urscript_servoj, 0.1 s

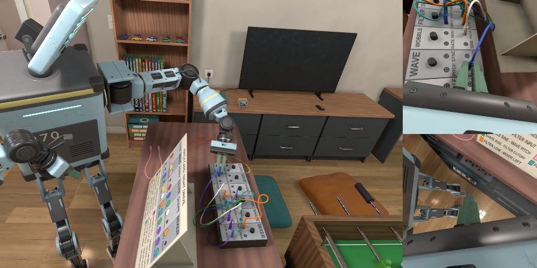R joints 99 31 -78 131 -86 69 -9, 287 7 185, -16 50 -85, 95 30 0, 0. L joints 93 98 -104 92 155 -42 -92, 405 533 72, 58 -53 -62, -68 -74 0, 9. Torso joints 469. Base. Camera 1005 -9 781, -68 48 -55, 54 84 7
servoj([1.7285, 0.5408, -1.3612, 2.2821, -1.5078, 1.2109, -0.1616]) # right
rq_move(255) # right
servoj([1.6308, 1.7108, -1.8130, 1.6092, 2.6976, -0.7260, -1.5991]) # left
rq_move(235) # left
set_torso([0.469])
set_base([0.000, 0.000, 0.0000])

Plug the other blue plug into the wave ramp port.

servoj([1.7330, 0.5344, -1.3598, 2.2751, -1.5050, 1.2140, -0.1614]) # right
rq_move(254) # right
servoj([1.6196, 1.6942, -1.8223, 1.5979, 2.6806, -0.7113, -1.5942]) # left
rq_move(255) # left
set_torso([0.468])
set_base([0.000, 0.000, -0.0003])
